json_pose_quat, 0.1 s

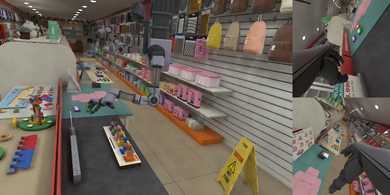R 540 -746 609, -6 -20 -98, 15 -97 19, 96, tips 15 -12 123, 26 105 124, 5 106 125, -16 106 122, -40 102 103. L 519 232 185, 62 -4 -79, -35 88 -32, 36, tips 15 -21 124, 23 -73 125, 5 -72 125, -11 -40 66, -27 -38 60. Base. Camera 309 1682 745, -14 -95 -28, -99 12 8
{"right": {"position": [0.540, -0.746, 0.609], "rotation": [0.097, 0.992, 0.072, -0.039], "gripper": 0.096, "thumb": [0.015, -0.012, 0.123], "index": [0.026, 0.105, 0.124], "middle": [0.005, 0.106, 0.125], "ring": [-0.016, 0.106, 0.122], "little": [-0.040, 0.102, 0.103]}, "left": {"position": [0.519, 0.232, 0.185], "rotation": [0.312, -0.227, 0.917, -0.099], "gripper": 0.036, "thumb": [0.015, -0.021, 0.124], "index": [0.023, -0.073, 0.125], "middle": [0.005, -0.072, 0.125], "ring": [-0.011, -0.040, 0.066], "little": [-0.027, -0.038, 0.060]}, "base": [0.000, 0.000, 0.000]}

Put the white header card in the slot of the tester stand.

{"right": {"position": [0.540, -0.746, 0.610], "rotation": [0.097, 0.992, 0.073, -0.040]}, "left": {"position": [0.538, 0.239, 0.189], "rotation": [0.275, -0.315, 0.904, -0.087], "ring": [-0.011, -0.041, 0.066]}}
